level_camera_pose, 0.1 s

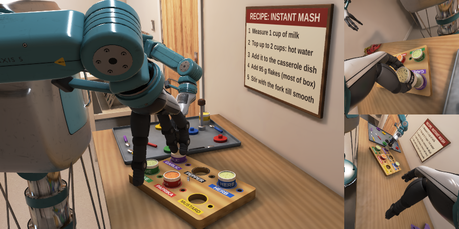R -30 227 472, 0 100 0, 48 0 88, 96, tips 15 -12 123, 21 106 124, 4 106 125. L 9 404 1034, -1 100 1, 26 -1 97, 43, tips 15 -19 124, 24 -77 125, 6 -76 125. Base. Camera 530, -1 31 95, 100 5 0
R493557368500600500548500588096t500500500i500500500m500500500 L502601508499600501526499597043t500500500i500500500m500500500 B500500500

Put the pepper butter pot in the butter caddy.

L511605497500600501525499597028t502480496i499511498m499509497
